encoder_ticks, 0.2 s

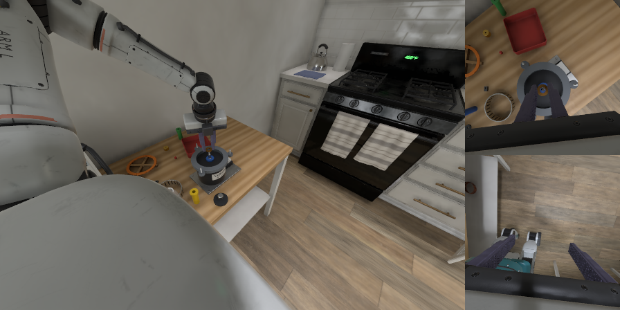R joints 139 52 -103 121 -51 97 -112, 313 -203 355, 0 0 -100, 0 -100 0, 128. L joints -18 129 -4 117 98 -53 95, 402 465 174, 14 24 -96, 87 -49 0, 25. Torso joints 366. Base. Head 45 42. Camera 129 59 561, 53 52 -67, 71 -71 0
3631,2637,875,3427,1467,3154,778,128,1846,3521,2005,3377,3159,1439,3133,25,366,0,0,2048,2558,2525

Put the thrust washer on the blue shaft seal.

3631,2637,875,3427,1467,3154,778,128,1836,3519,2006,3377,3150,1446,3140,0,366,0,0,2048,2558,2525
